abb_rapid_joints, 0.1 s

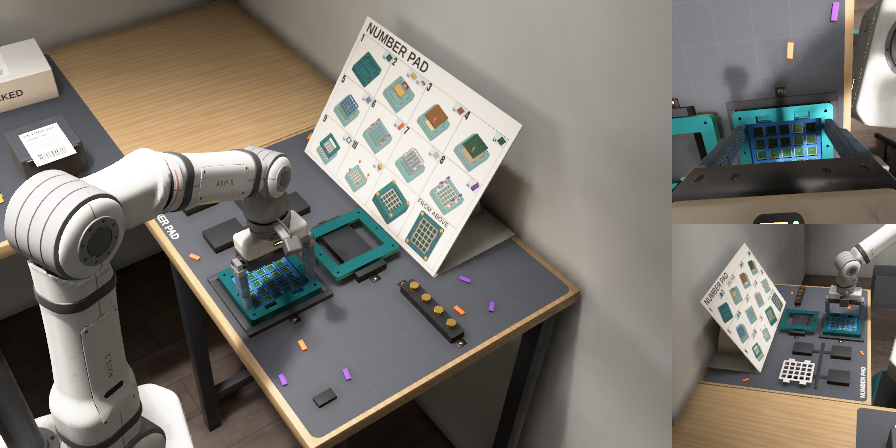R joints -36 0 122 -7 62 118, 367 191 37, 2 -12 -99, -98 -19 1, 108. Torso joints 252. Camera 134 -634 985, 27 67 -69, 93 -38 0
MoveAbsJ [-35.7,0.3,121.6,-7.2,61.7,118.2], vmax, fine, tool0;
g_MoveTo 107.9;
Set_torso [252.0];

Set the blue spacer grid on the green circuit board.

MoveAbsJ [-36.2,-0.7,119.3,-7.4,64.7,116.4], vmax, fine, tool0;
